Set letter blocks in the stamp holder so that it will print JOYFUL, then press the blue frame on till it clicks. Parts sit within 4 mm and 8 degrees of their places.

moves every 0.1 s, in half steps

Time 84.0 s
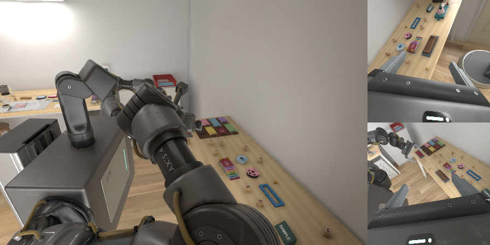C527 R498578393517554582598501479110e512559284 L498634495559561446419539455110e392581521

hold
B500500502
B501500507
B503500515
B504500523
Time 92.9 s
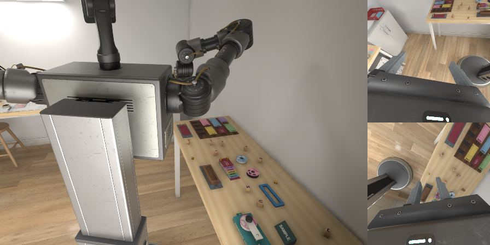C527 R502610498498597523559483579036e560521476 L332589492560561552535539415110e294536390

R596604523510514503500
R596604523509514509500
R596606523506512514500
R595606525503512520500
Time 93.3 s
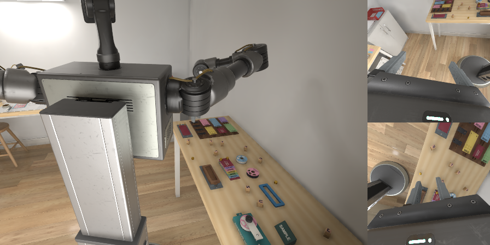C527 R520630503496596528567482573036e578543469 L332589492560560552535539415110e294536390

R595606525500512522500e585594407
R589608524497510523500
R585612524495508522500
R572614522496508516500
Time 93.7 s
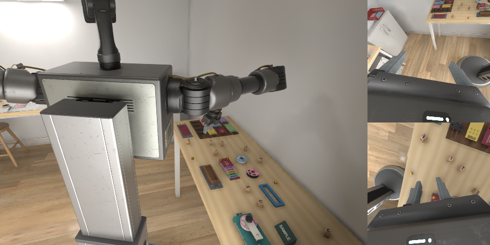C527 R537651507484595526573494568036e591559453 L332589492560561552535539415110e294536390

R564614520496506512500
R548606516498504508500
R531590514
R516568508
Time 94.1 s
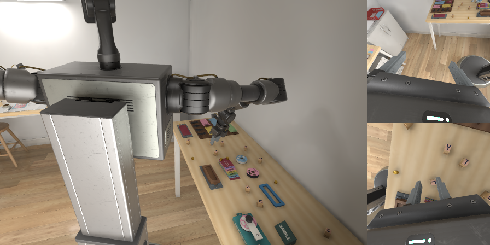C527 R548672509479595524575500566036e592571451 L332589492560561552535539415110e294536390

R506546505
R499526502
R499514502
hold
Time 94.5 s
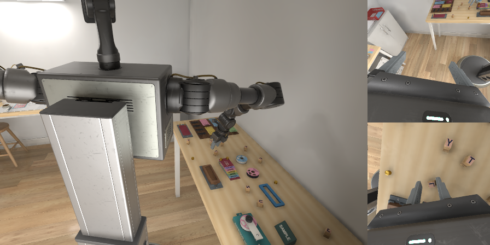C527 R548678510479595524575500566036e590575452 L332589492560561552535539415110e294536390

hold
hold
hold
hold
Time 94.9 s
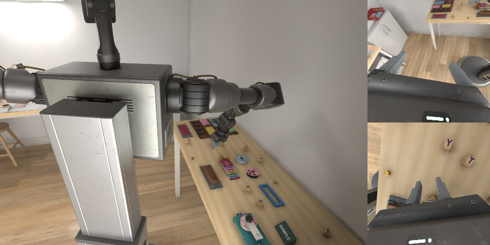C527 R548679510479595524575499566036e590575452 L332589492560561552535539415110e294536390

R508500489499502502500e505492494
R518504478
R527520469
R527536469
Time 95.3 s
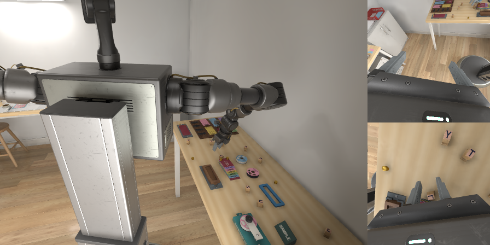C527 R552681506479595524576500565036e592574449 L332589492560560552535539415110e294536390

R518544478
R509538491
R500526500
R500516500
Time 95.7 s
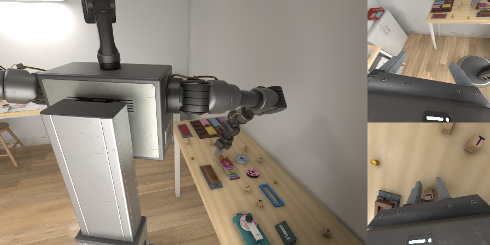C527 R554687504479595524576500565036e592578448 L332589492560561552535539415110e294536390

hold
hold
hold
hold
hold
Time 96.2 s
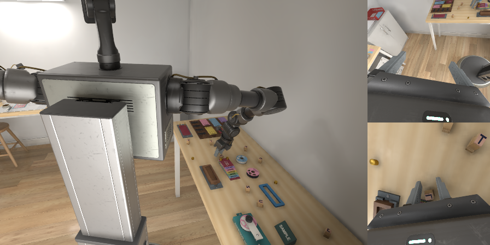C527 R554688504479595524576500565036e591579448 L332589492560561552535539415110e294536390

R499490502
R500480500
R501464498
R505458491498500499500
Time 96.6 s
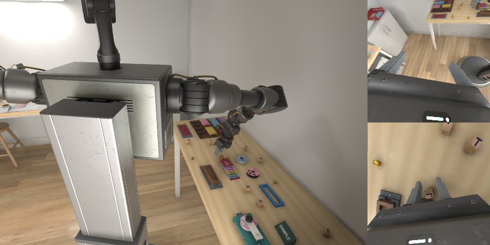C527 R554684504479595524576500565036e592577447 L332589492560561552535539415110e294536390

R514464473
R526484455
R524514458
R512536477
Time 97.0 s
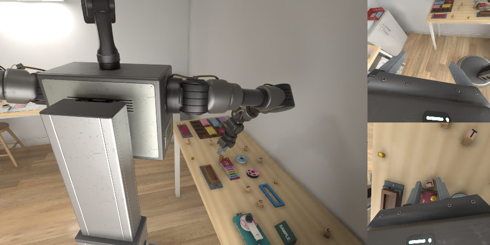C527 R557681498479595524576500565036e596574441 L332589492560560552535539415110e294536390

R504542493
R500534500
R499520502
R500510500
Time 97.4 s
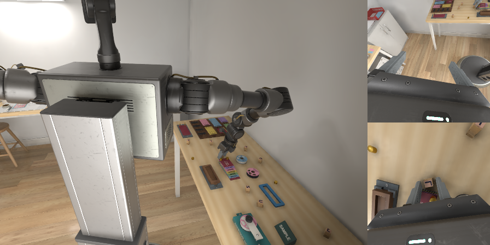C527 R558687497479595523576501565036e595578442 L332589493560561552535539415110e294536390

hold
hold
hold
hold
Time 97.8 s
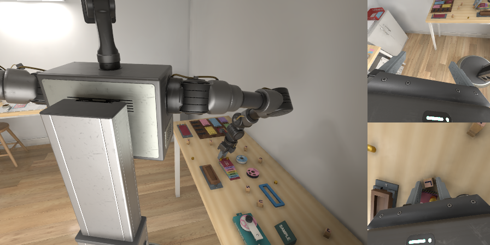C527 R558688497479595524576501565036e595578442 L332589492560561552535539415110e294536390

R500500500500500500464
hold
hold
hold
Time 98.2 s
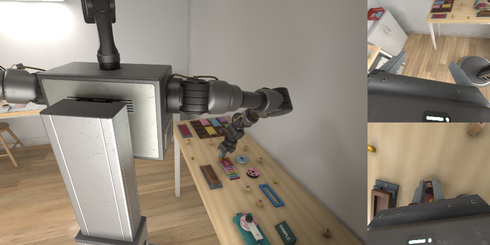C527 R558688497479595524576500565019e595578442 L332589492560561552535539415110e294536390

hold
hold
R500492500
R498480499
R498464499496512500500
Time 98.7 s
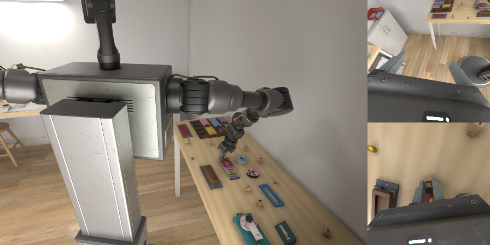C527 R558686497479595524576500565019e595577441 L332589492560561552535539415110e294536390

R495454497488532501500
R495450497483554502500e502468510
R492454494478570502500e499472515
R491462491478580502500
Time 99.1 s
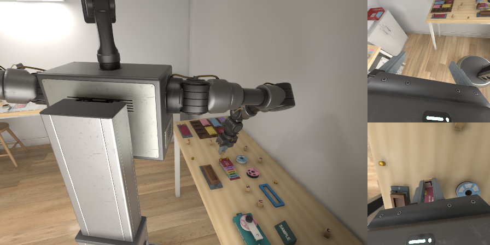C527 R557678496484597520592507539019e596572442 L332589492560561552535539415110e294536390

R488468489478584502500
R487472486480588503500
R485474485482590504500
R483478484485588503500
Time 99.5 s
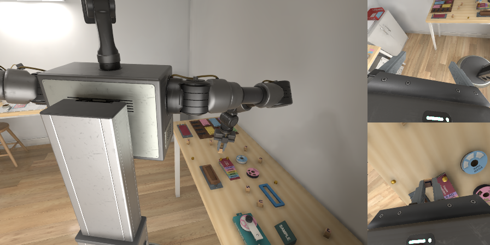C527 R554672494492599514598510484019e595571445 L332589492560561552535539415110e295536390

R480480483485588503500
R479482480486590502500e490492524
R477486479487588502500e487494525
R477488479487590502500e487494525
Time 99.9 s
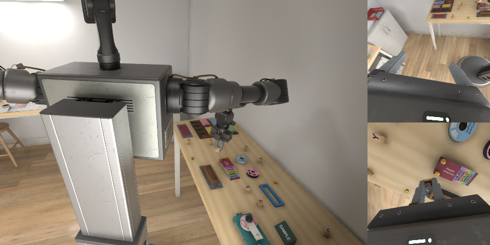C527 R550668490497600508573508432019e593570449 L332589492560561552535539415110e294536390

R478494477488588501500
R476494476488590498500
R476496476488590498500
R476498476488590496500
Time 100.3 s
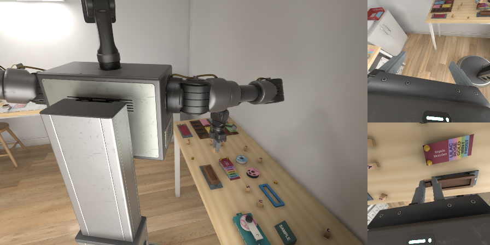C527 R546667486500600501523501403019e590571453 L332589492560561552535539415110e294536390

R476500476489588494500
R474502477489588492500e474496541
R475502478487590491500e472486544
R475502478486588488500e468482549
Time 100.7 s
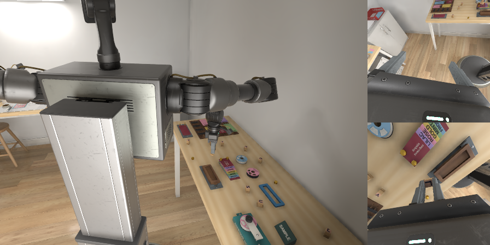C527 R541667482503600493466495406019e586571460 L332589492560561552535539415110e294536390

R476504476484586487500e468488544
R476506476484586483500e465494545
R478508477483584480500e459494548
R478512477486576479500e459502544
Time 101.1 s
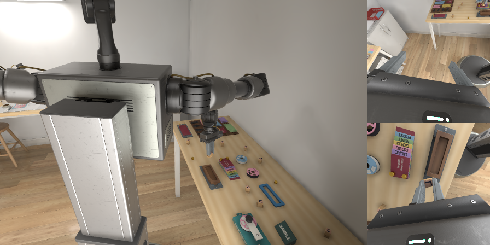C527 R537668477506598480421493439019e579569468 L332589492560561552535539415110e294536390

R476516476488566480500e463508537
R478522477490550484500e472524524
R483526484492532489500e477524517
R489526490496516495500
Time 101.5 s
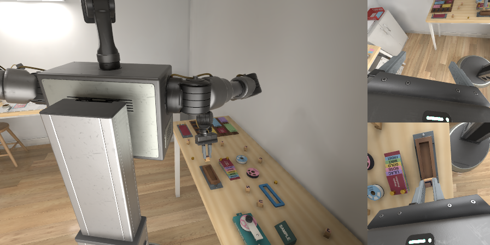C527 R533672473508595471405499470019e573572474 L332589492560561552535539415110e294536390

R497520494
R499510497500502500500
hold
hold
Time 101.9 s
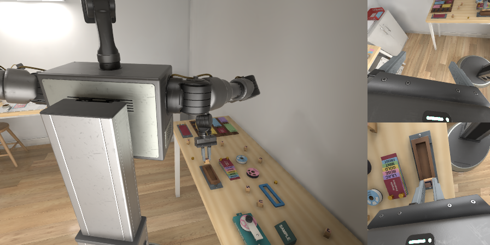C527 R533675473508595470404500473019e572574474 L332589492560561552535539415110e294536390

hold
R503506506500502500500
R507514513500504500500
R507524513500506500500
R503530506
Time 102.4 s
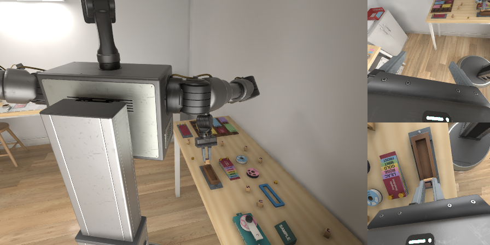C527 R533677474507595470403500476019e572575474 L332589492560561552535539415110e294536390

R502528501
R502524501
R500520500
R499516502
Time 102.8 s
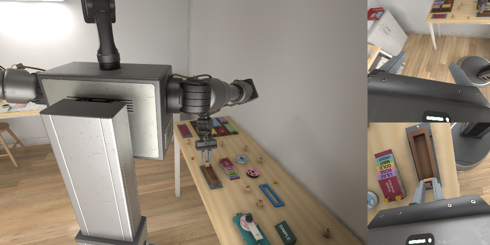C527 R534681475507595469403500476019e571578474 L332589492560560552535539415110e294536390

R499518502
R501520503
hold
hold
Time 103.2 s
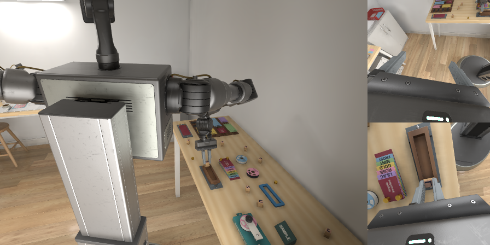C527 R533681475508595469403500476019e571579475 L332589492560560552535539415110e294536390

hold
R501506503
R501492503
R499478502
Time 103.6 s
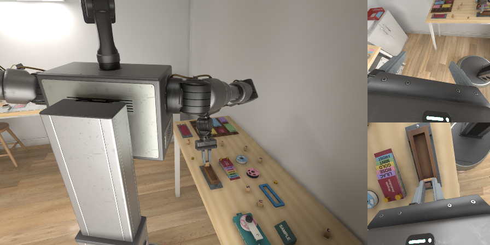C527 R534681475507595470403500476019e571578475 L332589492560561552535539415110e294536390

R501466498
R500470496
R500482496
hold
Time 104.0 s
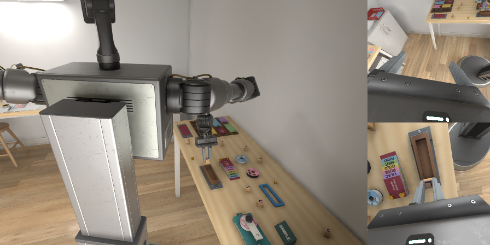C527 R533676474507595470403500476019e573575474 L332589492560560552535539415110e294536390

hold
hold
hold
R498510499
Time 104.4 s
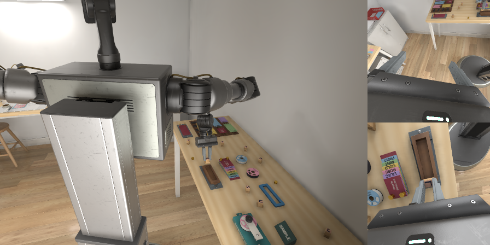C527 R534676475507595470403500476019e573575474 L332589492560561552535539415110e294536390

R501520498500498500500
R500528500
R502528501
R500526500
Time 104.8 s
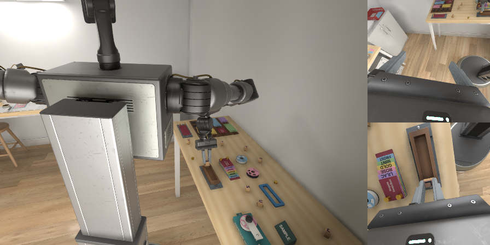C527 R534681475508595470403500475019e571578474 L332589492560561552535539415110e294536390

R502520501
R499516502
R499518502
hold
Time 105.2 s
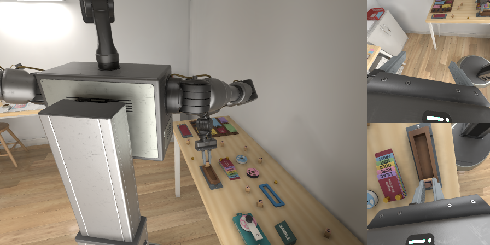C527 R534681475508595469403500475019e571579474 L332589492560560552535539415110e294536390

R499520502
hold
hold
hold
R499504502e499496502
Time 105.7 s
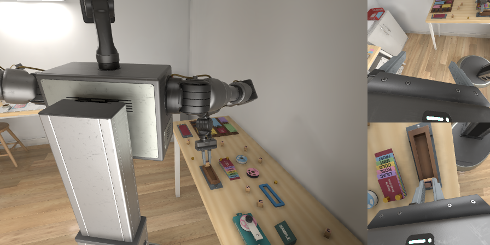C527 R534682475508595469403500475019e571579475 L332589492560560552535539415110e294536390

R499490502
R500476500
R502466496
R500472496
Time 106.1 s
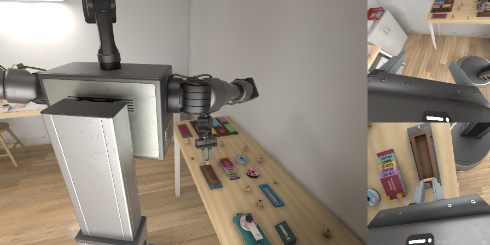C527 R534678475507595470403500475019e572576474 L332589493560561552535539415110e294536390

R500484496
hold
R502498501
hold
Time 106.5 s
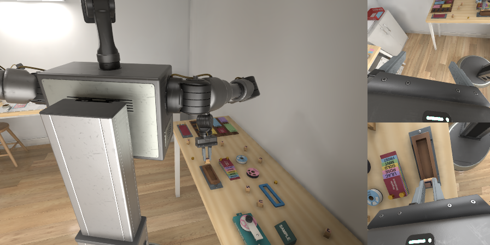C527 R534676475508595470403500475019e572575474 L332589492560561552535539415110e294536390

hold
hold
R498512499
R500522500
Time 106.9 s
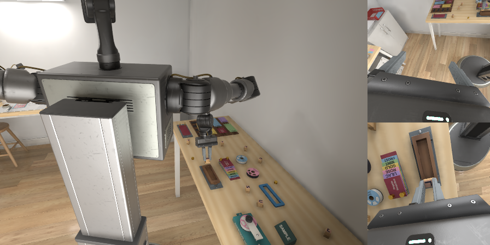C527 R534676474508595470403500475019e572575474 L332589492560560552535539415110e294536390

R500530500
R502528501
R500526500
R499520502
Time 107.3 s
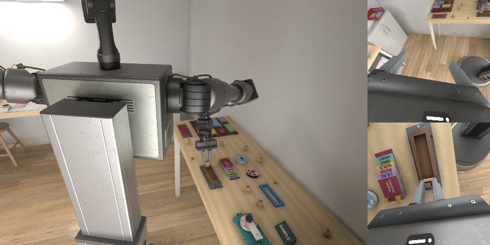C527 R534682475508595470403500475019e571579474 L332589492560561552535539415110e294536390

R499516502
R498518504
hold
hold
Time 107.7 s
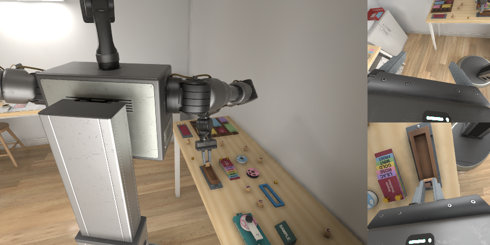C527 R534682475508595469403500475019e571579475 L332589492560560552535539415110e294536391

hold
hold
R499504502
R500490500
R502482488
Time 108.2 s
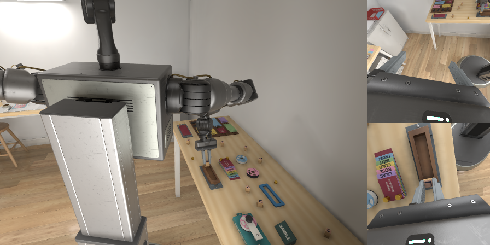C527 R534681475508595470403500475019e571579474 L332589492560561552535539415110e294536390

R506478476
R504484475
R504490484
hold
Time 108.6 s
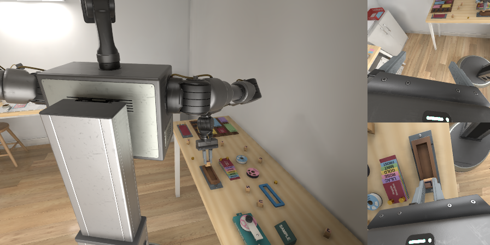C527 R534678471508595470403500475019e574577472 L332589492560560552535539415110e294536390

hold
hold
hold
hold
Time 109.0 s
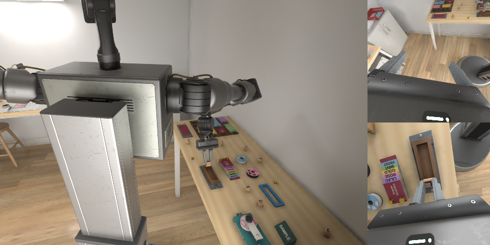C527 R535678471508595470403500475019e574577472 L332589492560561552535539415110e294536390

R498508499e495500504
R498516499
R500522500
R500522500
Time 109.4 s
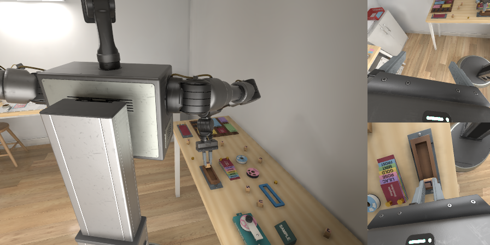C527 R534681471508595470403500475019e573578473 L332589492560561552535539415110e294536390

R499518502
R500516500
R501512503
R499508502
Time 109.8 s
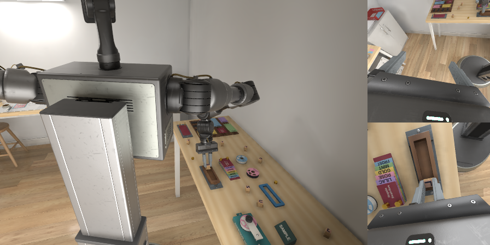C527 R534684471508595470403500475019e572580473 L332589492560561552535539415110e294536390

hold
hold
R500502500
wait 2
R500502500500500500517
hold
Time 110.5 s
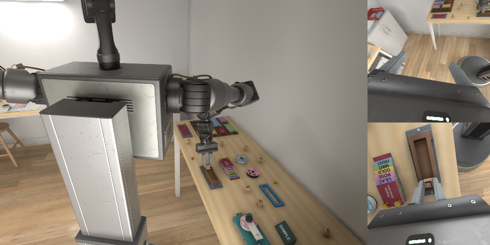C527 R534684471508595470403500475030e572580473 L332589492560561552535539415110e294536390

hold
hold
R500492500
R500478500
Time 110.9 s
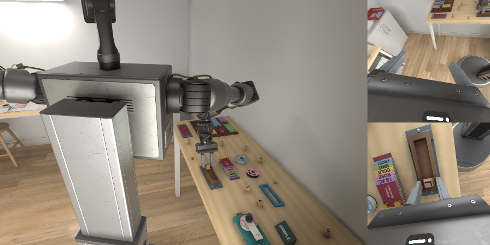C527 R534683471508595470403500475036e572580473 L332589492560561552535539415110e294536390

R509460496504500500500
R528444485512502499500
R557446469530506495500
R585462454554510492500
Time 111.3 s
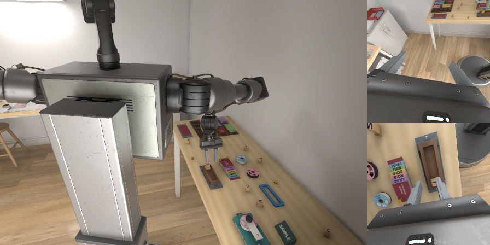C527 R541674468509598481403505478036e580574467 L332589493560561552535539415110e294536390

R603480437566516490500e612482328
R612492423563524488500
R609496413543530486500
R606498400520532488500
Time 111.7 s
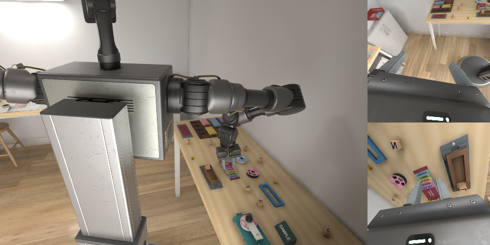C527 R561672453517597515402517497036e599571432 L332589492560560552535539415110e294536390

R597498388505534494500
R584498382497532501500
R574504376502532510500
R566508379512528520500
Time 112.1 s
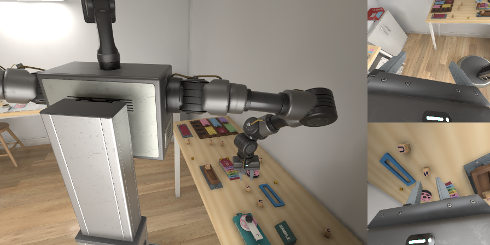C527 R577673431517598511403515518036e604565397 L332589492560560552535539415110e294536390

R561512387520522522500
R553516408524514519500e466438383
R539522435520506513500e484462458
R526528459e502482505
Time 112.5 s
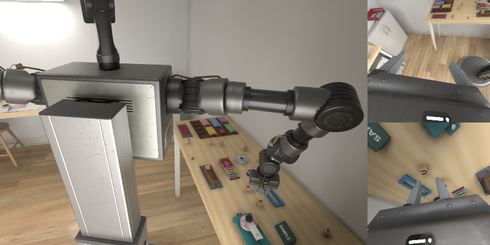C527 R586676414508597523404501528036e598553372 L332589492560560552535539415110e294536390

R515526481505500503500e509498525
R505518496e509504525
R502510496e507504522
Re503502511
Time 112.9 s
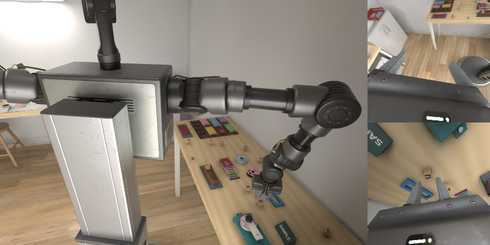C527 R587679413507597524404500528036e600553377 L332589492560561552535539415110e294536390

R498500499
hold
hold
hold
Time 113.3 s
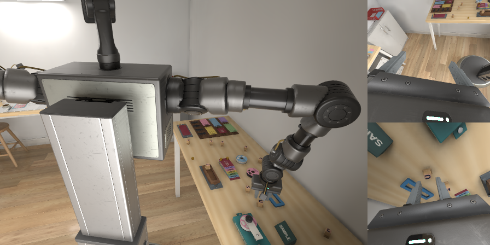C527 R587679413507597524404500528036e600553377 L332589492560561552535539415110e294536390

hold
R500510500
R501520498
R503532499e510526537
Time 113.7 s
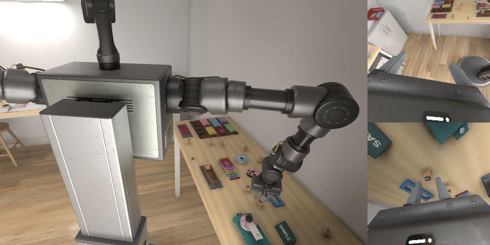C527 R587682413507597524404500528036e600555379 L332589492560560552535539415110e294536390

R503536499e512530542
R499534502e512530542
R500526500e508524529
R500516500e504514518
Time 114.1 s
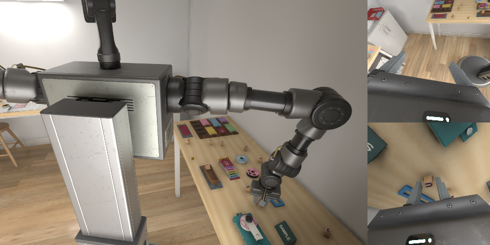C527 R587688413507597524404500528036e602560386 L332589492560561552535539415110e294536390

R500508500e503510511
hold
hold
hold
R500500500500502500464
